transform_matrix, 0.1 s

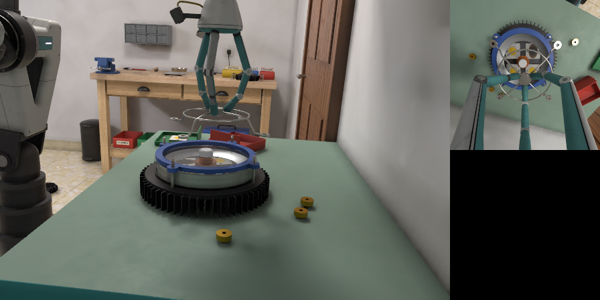R 555 -196 170, 0 1 -100, 20 98 1, 24, tips 0 -19 199, 16 10 199, -15 9 198. Base. Camera 612 -910 294, -5 96 -28, 100 7 4
matrix: -0.980 0.198 0.000 0.555 0.198 0.980 0.006 -0.196 0.001 0.006 -1.000 0.170; gripper: 0.024; thumb: 0.000 -0.019 0.199; index: 0.016 0.010 0.199; middle: -0.015 0.009 0.198
base: 0.000 0.000 0.000

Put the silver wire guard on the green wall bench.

matrix: -0.980 0.198 -0.001 0.616 0.198 0.980 0.004 -0.150 0.002 0.004 -1.000 0.172; gripper: 0.009; thumb: 0.000 0.000 0.192; index: -0.009 -0.005 0.189; middle: 0.008 -0.005 0.189
